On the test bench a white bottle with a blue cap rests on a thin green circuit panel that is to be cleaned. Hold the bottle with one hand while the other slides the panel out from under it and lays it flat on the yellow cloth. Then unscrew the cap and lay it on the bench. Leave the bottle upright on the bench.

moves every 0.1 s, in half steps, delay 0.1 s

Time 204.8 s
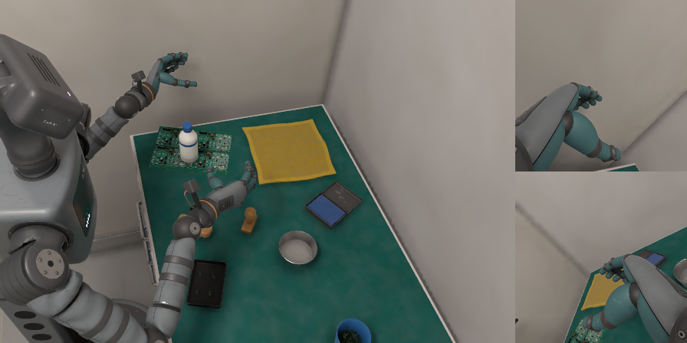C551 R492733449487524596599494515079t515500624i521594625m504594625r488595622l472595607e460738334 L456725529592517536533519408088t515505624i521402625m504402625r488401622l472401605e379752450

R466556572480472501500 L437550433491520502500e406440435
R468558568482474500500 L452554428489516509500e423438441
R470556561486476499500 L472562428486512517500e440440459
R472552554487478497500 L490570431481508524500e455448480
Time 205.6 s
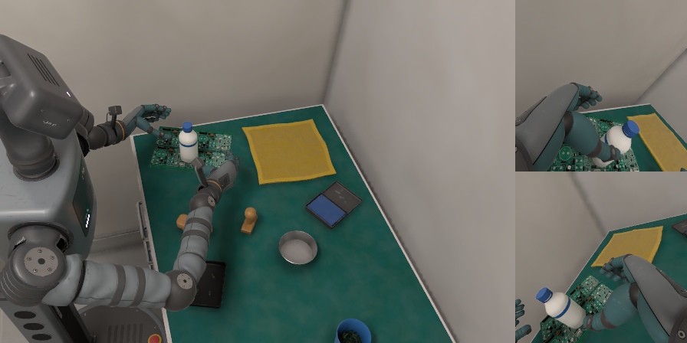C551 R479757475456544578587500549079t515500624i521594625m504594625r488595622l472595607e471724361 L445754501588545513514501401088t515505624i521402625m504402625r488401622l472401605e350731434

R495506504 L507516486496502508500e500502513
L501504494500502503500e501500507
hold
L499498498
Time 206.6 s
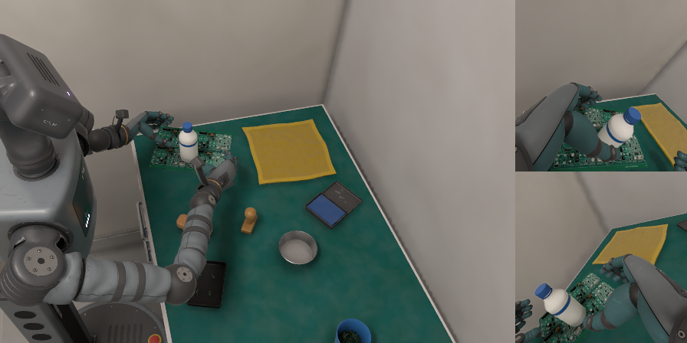C551 R479758476456545578587500550079t515500624i521594625m504594625r488595622l472595607e471724362 L446756499587549512513500401088t515505624i521402625m504402625r488401622l472401605e350731435

L497498497
hold
hold
L506502501499504498500t500498500i500502500r500504500l500502501
L517506502500508497500t500490501i500505501m500503500l501503502
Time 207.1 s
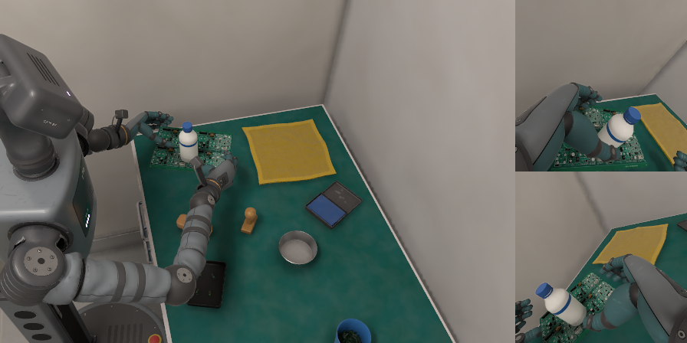C551 R479758476456545578587500550079t515500624i521594625m504594625r488595622l472595607e471724362 L446756499587549511513500401088t515505624i521402625m504402625r488401622l472401605e350731436

L528514503500512497500t500497500i500502500m500502500r500502500l501500500
L538520502499516496500t500494501i500503500m500502500r500501500l500502501
L544522503501520494500t500484500i500509500m500505500
L542520501501520494500t500498500i500499500m500501500
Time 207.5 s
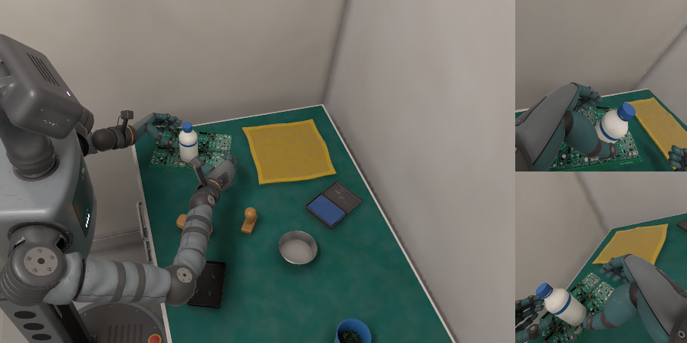C551 R479758476456545578587500550079t515500624i521594625m504594625r488595622l472595607e471724362 L454760500589546502502499400078t515498625i521406626m504404625r488405622l472403606e353734445

L533514499499514496500t500506499i500498500m500501500
L519508498500508497500
L509504498
L502502499500502500500
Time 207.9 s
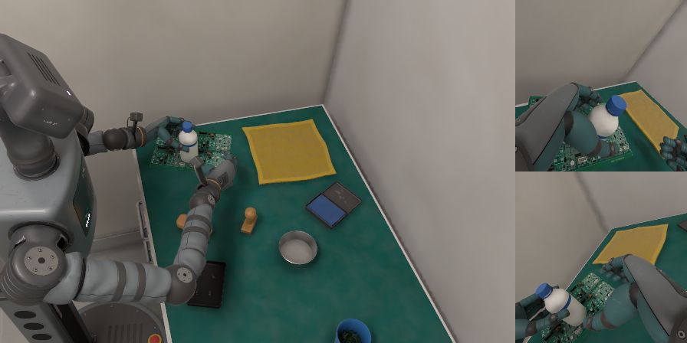C551 R479758476456545578587500550079t515500624i521594625m504594625r488595622l472595607e471724361 L460763500590543493493499400079t515499624i521406626m504406625r488405622l472404607e355735450

hold
hold
Rt500499500i500501500m500501500r500501500l500501500 L497498497t500497500i500501500m500503500r500503500l500502501
Lt500491500i500506500m500508500r500508500l501507502
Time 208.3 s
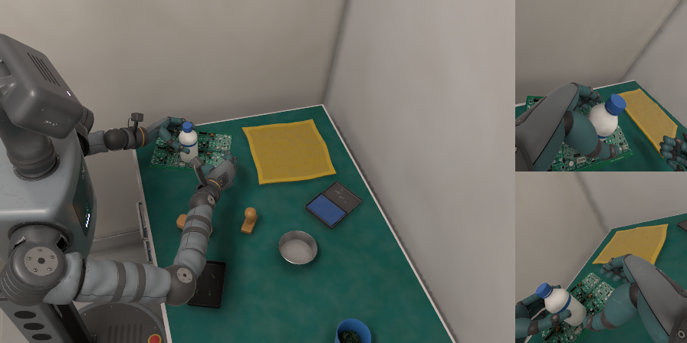C551 R479758476456545578587500550079t515500624i521594625m504594625r488595622l472595607e471724362 L460763500590543492492499400080t515500624i521406626m504406625r488405622l472404607e355735451

Rt500499500 Lt500488500i500510500m500512500r500512500l501511502
Lt500488500i500510500m500512500r500512500l500510501
Lt500489500i500510500m500512500r500512500l500511500
Lt500490500i500510500m500507500r500510500l500505500
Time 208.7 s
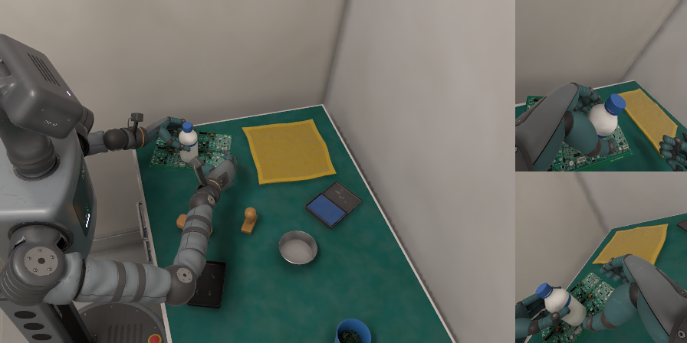C551 R479758476456545578587500550081t515499624i521595625m504595625r488595622l472595607e471724362 L460763500590544492492499400055t515488624i521416626m504419625r488418622l473417609e355735451

Lt500498500i500509500m500501500r500505500l500506500
Lt500490499i500503499m500503499r500501500l500502500
Lt501477495i500507498m500506498r500503499
Lt502466491i500512497m500509498r500504499
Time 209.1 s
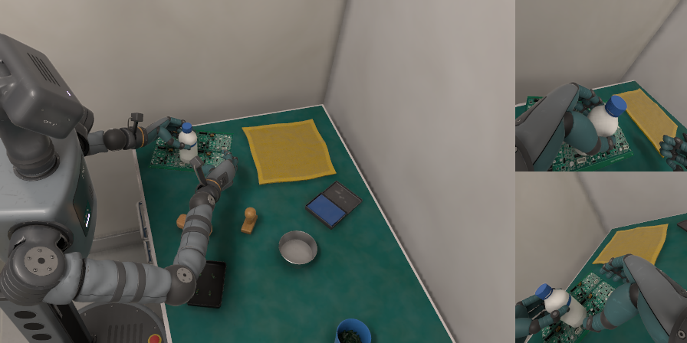C551 R479758476456545578587499550081t515498624i521595625m504595625r488595622l472595607e471724362 L460763500590544492492499400047t515485625i521424626m504422625r488423622l473423609e355735451

L499498498t502469491i499513497
L499492498t501468490i499518496m500514497l500504500
L500484497500502500500t501469491m500515497r501505499
L506474492500506500500m501515497
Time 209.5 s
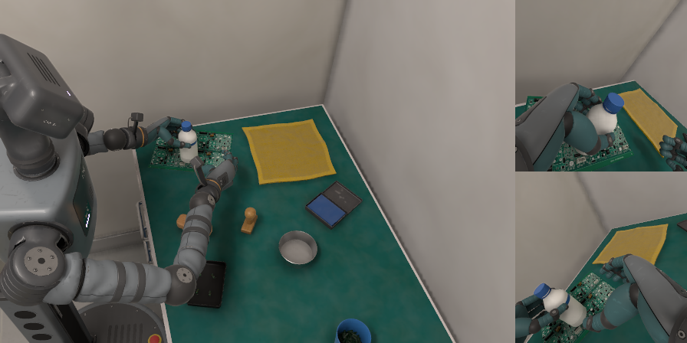C551 R479758476456545578587500550081t515498624i521595625m504595625r488595622l472595607e471724362 L461762500590544492492499400043t516480624i520423625m503422625r487423622l473425609e355734452

L511470486500506500500t500470492i500517497m501514497
R497500500 L519472476502508499500t500473493i500515498m501512497
R496502501501502502500 L526480468502508499500t499476494i500513498r500504500
R486506509504506502500 L529488463500508500500t499478495i500511498m501511497r500503500e514510517
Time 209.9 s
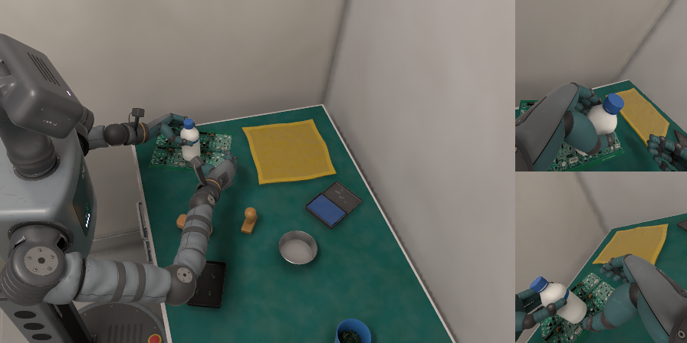C551 R479758476456545578587500550081t515498624i521595625m504595625r488595622l472595607e471724362 L463757497589544488487499401043t516481624i520424625m504423626r488423621l473427609e354733455

R481508518508510504500 L531494459500510500500t499480496i500510498m501510498e517512514
R475512526511514504500 L528496459502510499500t499481496i500509498m500509498e518516506
R472514528511516504500 L522498461502508499500t499481496i500508499e516516500
R477512519509512505500 L514500470t500480496i500509499e513510500
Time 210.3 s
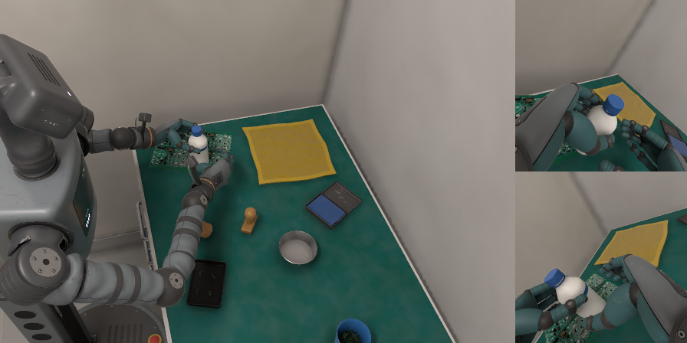C551 R474761481461538584591499542081t515498624i521595625m504595625r488596622l472595607e458738366 L471756487588543482480500402044t515482624i521424625m504423626r487423622l473427609e358737456

R486508511505508503500 L508498478500504500500t500477495i500510499m501510498e508506501
R494504505 Lt500476494i500511498r500504499e504502502
L501498494
Lt500477495
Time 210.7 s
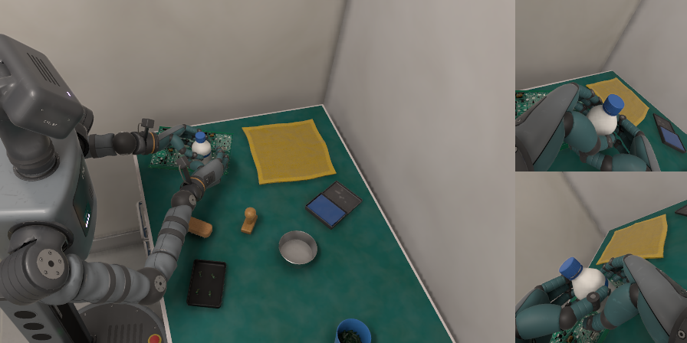C551 R472762484465535587593500537081t515498624i521595625m504595625r488596622l472595607e453741368 L473756484588544480478500403044t515482624i521424625m504423626r487423622l473427609e359738456

hold
Rt500503500i500498500m500497500r500497500l500497501
Rt500508500i500492500m500492500r500492500l500492502
Rt500512500i500488500m500488500r500488500l500488502
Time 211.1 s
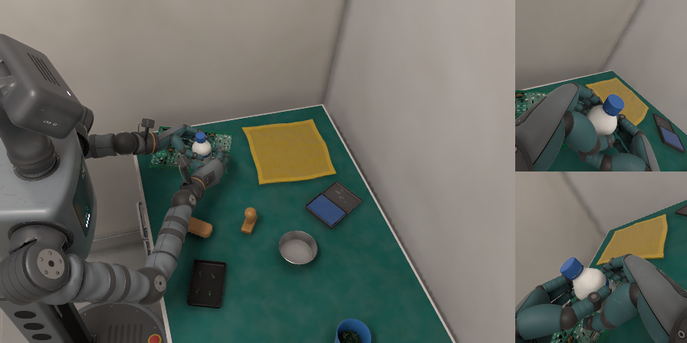C551 R472762484465535587593500537081t515499624i521595625m504595625r488595622l473594607e453741368 L473756484588544480478500403044t515482624i521425625m504423626r487423621l473427609e359738456

Rt500511500i500489500m500488500r500488500l500489500
Rt500511500i500489500m500488500r500488500
Rt500510500i500489500m500489500r500489500l499498499
Rt500509500i500495500m500495500r500495500l499496500
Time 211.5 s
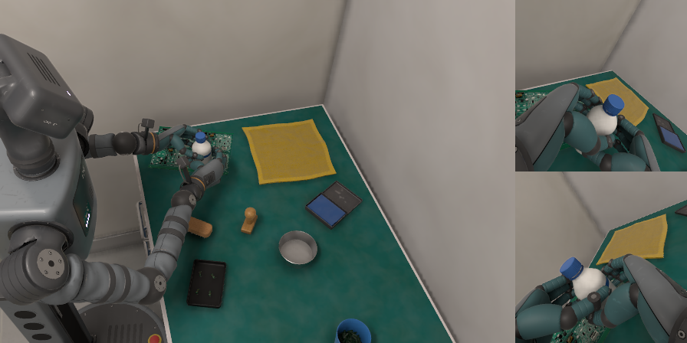C551 R472762484465535587593500537050t515513625i521579626m504578625r488579622l473579609e453741368 L473756484588544480478500403044t515482624i521425625m504423626r487423621l473427609e359738456

Rt500499500m500500499r500499500
Rt500512498i500495499m500497499r500498499l500496500
Rt501525494i500488497m500493498r500496499
Rt502534491i499483496m500490498r500495499
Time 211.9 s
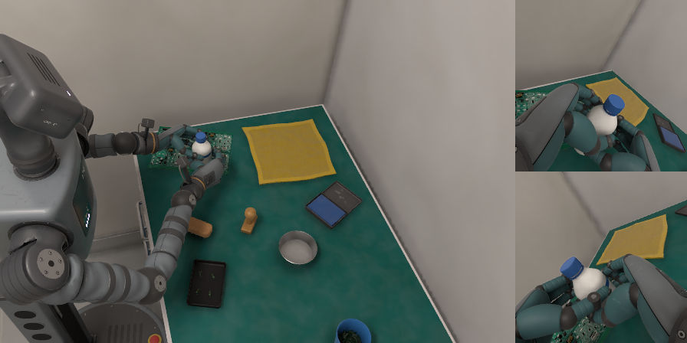C551 R472762484465535587593500537046t515515624i521575625m504577625r487578622l472575609e453741368 L473756484588544480478500403044t515482624i521425625m504423626r487423621l473427609e359738456

hold
Rt502534491i499481496m500488498l500496500
Rt502532491r501495499
Rt501530492i500483496
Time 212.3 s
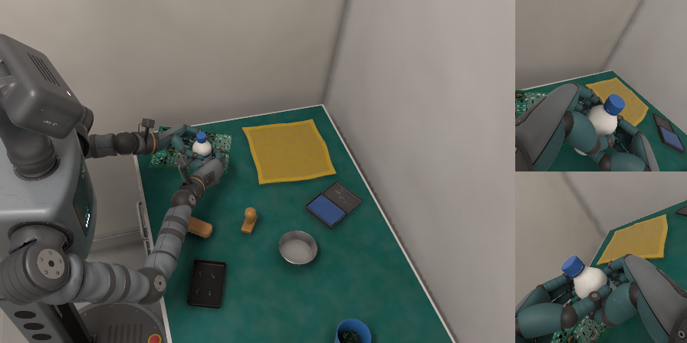C551 R472762484465535587593500537043t516517624i521574625m504575625r487577622l472572609e453741368 L473756484588544480478500403043t515482624i521425625m504423626r487423621l473427609e359738456

Rt501527494i500486497m501491498 Lt499478495i500509498m500510497r501503500
Rt500523495i500488498m501492498r500497500
Rt501527494i500486497m501491498r500496500 Lt499489499i500505500m500505499r500502500
Rt501528493 Lt501500500i500500501m501500500r499500500
